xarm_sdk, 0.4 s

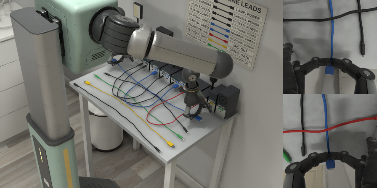R 474 -264 41, 10 -15 -98, 99 2 10, 0, tips 0 -11 128, 23 84 142, 0 6 131, -23 80 144. L 460 317 40, 12 15 -98, -99 8 -10, 0, tips 0 11 128, 23 -85 142, 0 -6 130, -23 -78 145. Base. Camera -555 -1086 1156, 51 60 -61, 77 -64 2
right.set_servo_cartesian([474.1, -264.4, 40.7, 174.2, 8.9, 90.2])
right.set_gripper_position(0)
right.move_thumb(0.0, -10.7, 128.3)
right.move_index(23.0, 84.2, 142.5)
right.move_middle(0.0, 6.4, 130.6)
right.move_ring(-23.0, 79.8, 144.0)
left.set_servo_cartesian([460.1, 317.0, 40.1, -173.9, 9.3, -93.8])
left.set_gripper_position(0)
left.move_thumb(0.0, 11.3, 128.1)
left.move_index(23.0, -85.2, 141.7)
left.move_middle(0.0, -5.9, 130.4)
left.move_ring(-23.0, -77.8, 145.3)
base.move(0.0, 0.0, 0.0)

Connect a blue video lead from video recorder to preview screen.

right.set_servo_cartesian([449.9, -264.7, 48.0, 174.3, 8.9, 91.2])
right.move_thumb(0.0, -5.9, 125.2)
right.move_index(23.0, 77.4, 145.5)
right.move_middle(0.0, -2.2, 125.5)
right.move_ring(-23.0, 77.7, 145.3)
left.set_servo_cartesian([435.6, 315.2, 47.0, -174.0, 9.3, -94.6])
left.move_thumb(0.0, 6.8, 125.5)
left.move_index(23.0, -78.6, 145.2)
left.move_middle(0.0, 2.7, 124.9)
left.move_ring(-23.0, -77.5, 145.5)
base.move(-0.1, 0.1, 0.0)
